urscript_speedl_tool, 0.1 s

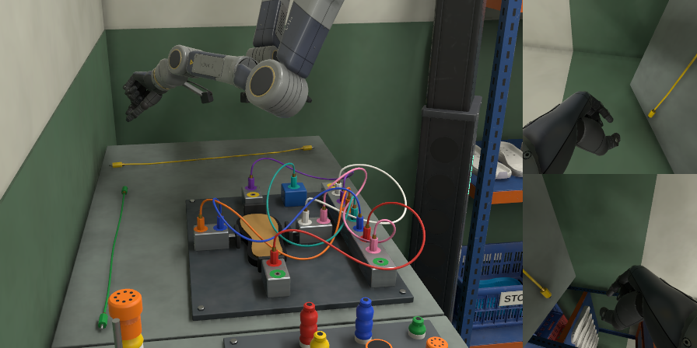R 116 436 1625, 73 64 26, -25 -10 96, 12, tips 15 28 124, 15 66 126, 7 44 74, -10 40 66, -22 40 59. L -324 436 1463, -69 72 -9, 22 10 -97, 11, tips 15 -28 124, 15 -65 125, 7 -43 74, -10 -40 66, -22 -39 59. Base. Camera 593, 0 38 93, 100 0 0

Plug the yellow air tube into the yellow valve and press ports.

speedl(in_tool([0.119, -0.018, 0.100, 0.00, 0.00, 0.00]), a=5) # right
rq_move(225) # right
set_thumb([0.000, 0.000, 0.000]) # right
set_index([0.000, 0.000, 0.000]) # right
set_middle([0.000, 0.000, 0.000]) # right
set_ring([0.000, 0.000, 0.000]) # right
set_little([0.000, 0.000, 0.000]) # right
speedl(in_tool([0.058, -0.109, 0.183, 0.00, 0.00, 0.00]), a=5) # left
rq_move(225) # left
set_thumb([0.000, 0.000, 0.000]) # left
set_index([0.000, 0.000, 0.000]) # left
set_middle([0.000, 0.000, 0.000]) # left
set_ring([0.000, 0.000, 0.000]) # left
set_little([0.000, 0.000, 0.000]) # left
set_base([0.000, 0.000, 0.00])
